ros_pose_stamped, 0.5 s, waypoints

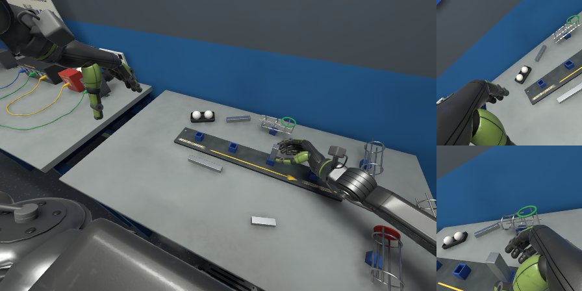R 519 -12 929, 0 86 -51, 100 2 4, 47, tips 15 14 124, 21 77 125, 4 76 125, -12 72 121, -28 78 110. L 312 382 1159, 0 0 -100, -100 0 0, 96, tips 15 12 123, 21 -106 124, 4 -106 125, -13 -107 122, -28 -104 102. Base. Camera 93 33 1388, 60 27 -75, 40 -91 0
right_pose: {position: {x: 0.5192, y: -0.0115, z: 0.9293}, orientation: {x: -0.599, y: -0.628, z: -0.361, w: 0.341}}
right_gripper: {position: 0.0472}
right_thumb: {thumb_x: 0.0152, thumb_y: 0.0144, thumb_z: 0.1242}
right_index: {index_x: 0.0207, index_y: 0.0775, index_z: 0.1252}
right_middle: {middle_x: 0.0041, middle_y: 0.0759, middle_z: 0.1252}
right_ring: {ring_x: -0.0122, ring_y: 0.0722, ring_z: 0.1214}
right_little: {little_x: -0.0282, little_y: 0.0782, little_z: 0.1099}
left_pose: {position: {x: 0.3121, y: 0.3820, z: 1.1592}, orientation: {x: 0.707, y: -0.707, z: 0.000, w: 0.001}}
left_gripper: {position: 0.0960}
left_thumb: {thumb_x: 0.0150, thumb_y: 0.0120, thumb_z: 0.1231}
left_index: {index_x: 0.0211, index_y: -0.1056, index_z: 0.1242}
left_middle: {middle_x: 0.0040, middle_y: -0.1062, middle_z: 0.1253}
left_ring: {ring_x: -0.0126, ring_y: -0.1069, ring_z: 0.1215}
left_little: {little_x: -0.0282, little_y: -0.1044, little_z: 0.1022}
base: {forward: 0.0000, left: 0.0000, turn_left: 0.000}

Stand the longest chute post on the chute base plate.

right_pose: {position: {x: 0.5195, y: -0.0424, z: 0.9956}, orientation: {x: -0.648, y: -0.667, z: -0.265, w: 0.253}}
right_gripper: {position: 0.0504}
right_thumb: {thumb_x: 0.0150, thumb_y: 0.0144, thumb_z: 0.1244}
right_index: {index_x: 0.0207, index_y: 0.0796, index_z: 0.1256}
right_middle: {middle_x: 0.0041, middle_y: 0.0799, middle_z: 0.1259}
right_ring: {ring_x: -0.0122, ring_y: 0.0802, ring_z: 0.1214}
right_little: {little_x: -0.0276, little_y: 0.0821, little_z: 0.1089}
left_pose: {position: {x: 0.3119, y: 0.3814, z: 1.1595}, orientation: {x: 0.707, y: -0.707, z: 0.000, w: 0.002}}
base: {forward: 0.0000, left: 0.0001, turn_left: 0.000}
